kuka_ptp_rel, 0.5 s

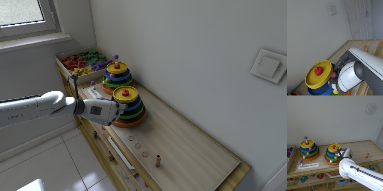R joints -28 -15 132 -92 44 158, 611 144 130, 74 39 -55, 46 -89 0, 17, tips 22 39 177, 22 93 178, 9 62 95, -14 59 85, -30 57 77. Torso joints 288. Base. Camera 315 -412 663, 50 62 -61, 79 -61 2

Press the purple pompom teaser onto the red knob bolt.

PTP_REL {A1 -1.22, A2 0.71, A3 -0.65, A4 -0.12, A5 2.80, A6 -0.11}
GRIP(17.9)
